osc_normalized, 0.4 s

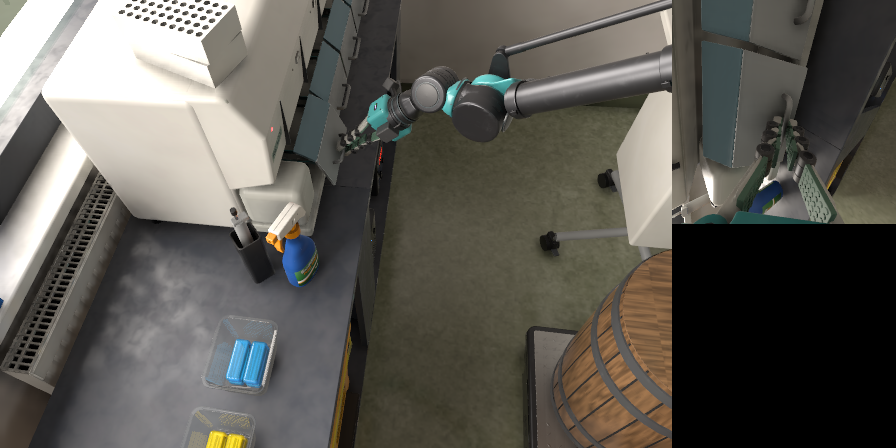R 485 768 876, 0 72 -70, 0 -70 -72, 7. Camera -268 580 1763, 52 17 -84, 16 -98 -9

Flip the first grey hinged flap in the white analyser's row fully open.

[-0.003, -0.148, 0.277, -0.168, 0.003, -0.003, 1.00]
